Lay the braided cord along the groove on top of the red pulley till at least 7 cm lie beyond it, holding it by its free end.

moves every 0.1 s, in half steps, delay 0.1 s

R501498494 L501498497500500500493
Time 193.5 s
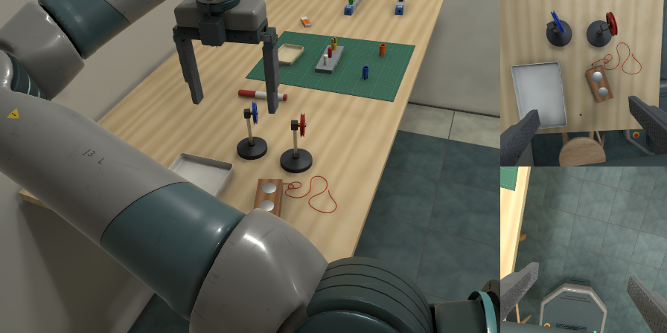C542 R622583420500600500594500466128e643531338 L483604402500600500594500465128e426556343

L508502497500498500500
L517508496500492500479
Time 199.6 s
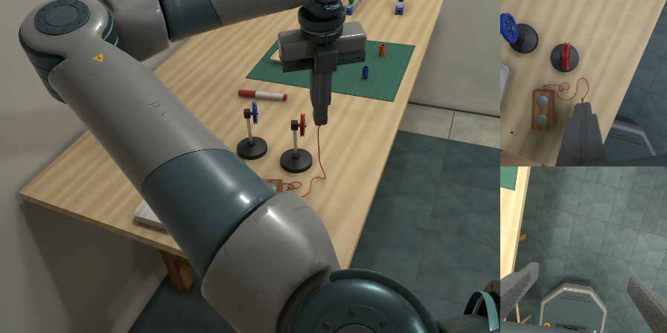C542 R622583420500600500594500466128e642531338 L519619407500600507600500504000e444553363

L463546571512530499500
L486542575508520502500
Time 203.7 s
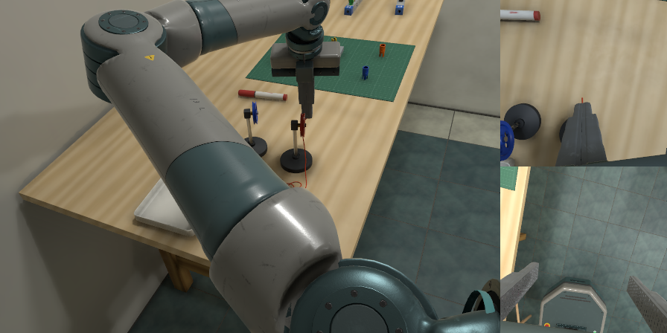C542 R622583420500600500594500466128e643531338 L517643442502599516599500486000e454562373

L501522504
L501514502
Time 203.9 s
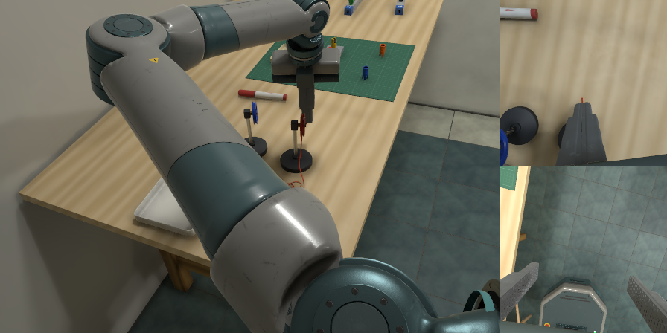C542 R622583420500600500594500466128e643531338 L518647443502599516599500486000e455564374

L502506499
hold
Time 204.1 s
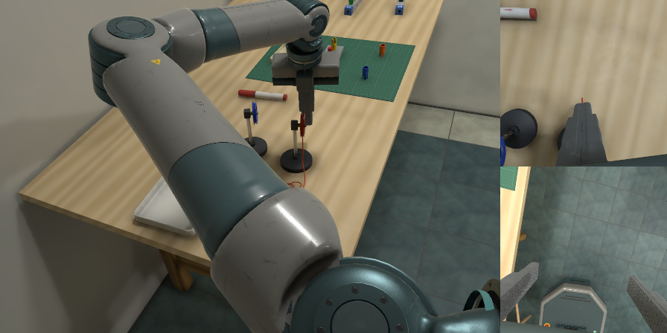C542 R622583420500600500594500466128e643531338 L518648444502599517599500486000e455565374

hold
hold
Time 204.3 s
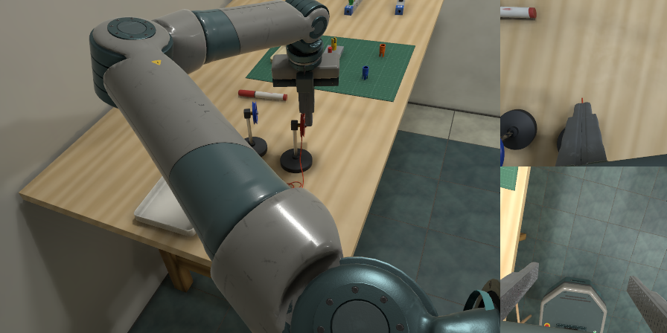C542 R622583420500600500594500466128e643531338 L518649444502599517599500486000e455565375

hold
hold
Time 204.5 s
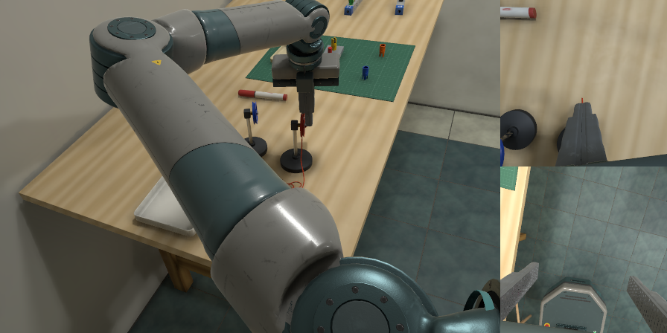C542 R622583420500600500594500466128e643531338 L518649444502599517599500486000e455565375

L501498497502500499540
hold
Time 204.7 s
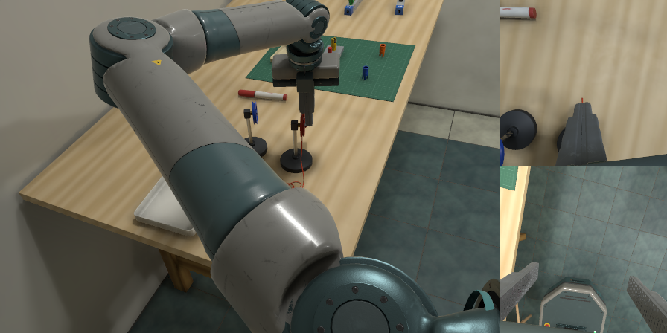C542 R622583420500600500594500466128e643531338 L518649444503599517599500486000e455565375

hold
hold
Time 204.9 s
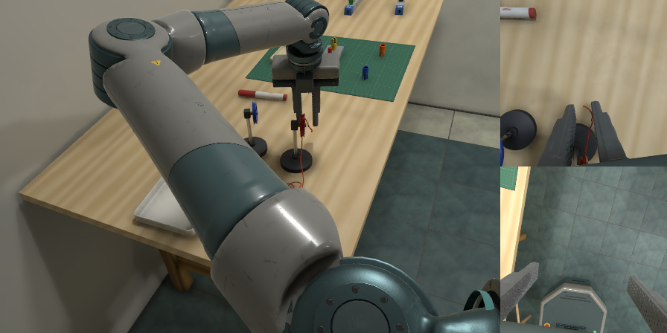C542 R622583420500600500594500466128e643531338 L518649444503598517599500486038e455565374

L502494496
L502486496
